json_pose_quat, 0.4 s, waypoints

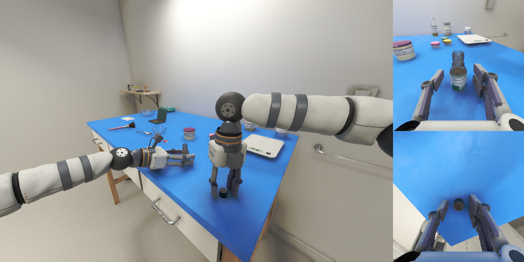R 429 -99 923, 0 0 -100, 24 -97 0, 45. L 607 12 929, 49 -83 -28, -86 -51 0, 63. Camera 142 -6 1205, 94 -6 -34, -6 -100 0
{"right": {"position": [0.429, -0.099, 0.923], "rotation": [0.000, -0.993, -0.121, 0.000], "gripper": 0.045}, "left": {"position": [0.607, 0.012, 0.929], "rotation": [0.298, 0.693, -0.397, 0.523], "gripper": 0.063}}

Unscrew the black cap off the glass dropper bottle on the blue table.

{"right": {"position": [0.425, -0.101, 0.961]}, "left": {"position": [0.587, 0.047, 0.946], "rotation": [0.298, 0.693, -0.398, 0.522]}}
